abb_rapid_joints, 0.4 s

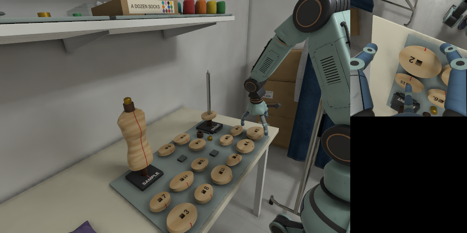R joints 20 8 124 -23 32 -87, 340 -201 91, 2 -29 -96, 7 95 -29, 136, tips 0 -76 147, 66 38 147, -66 38 147. Torso joints 156. Base. Camera -63 650 569, 72 -55 -41, -64 -76 -10
MoveAbsJ [20.0,7.9,124.4,-22.7,32.3,-86.6], vmax, fine, tool0;
g_MoveTo 135.6;
Set_thumb [0.0,-75.7,146.7];
Set_index [65.7,38.3,147.3];
Set_middle [-65.5,37.6,147.0];
Set_torso [155.7];
Set_base [0.0,0.0,0.0];

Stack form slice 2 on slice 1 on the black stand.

MoveAbsJ [26.0,6.4,124.8,-2.8,32.8,-81.7], vmax, fine, tool0;
g_MoveTo 142.0;
Set_thumb [0.0,-78.6,146.5];
Set_index [68.6,39.8,147.0];
Set_middle [-68.6,39.1,146.7];
Set_base [-0.1,0.2,0.0];
